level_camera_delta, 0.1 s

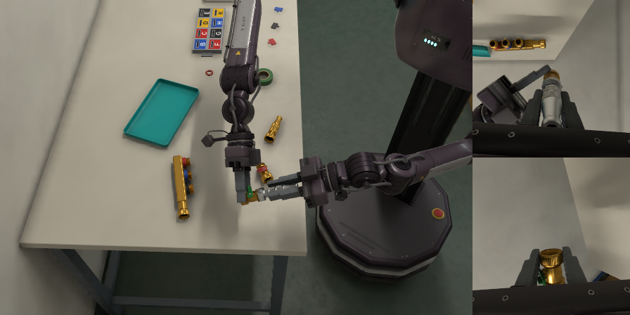R -18 967 553, 4 54 -84, 28 80 53, 32. L 52 938 554, -95 32 -3, 0 -10 -99, 24. Camera 1902, -3 82 57, 100 4 0

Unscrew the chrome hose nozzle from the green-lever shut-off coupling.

R498498499499501500468 L501501502552483500476
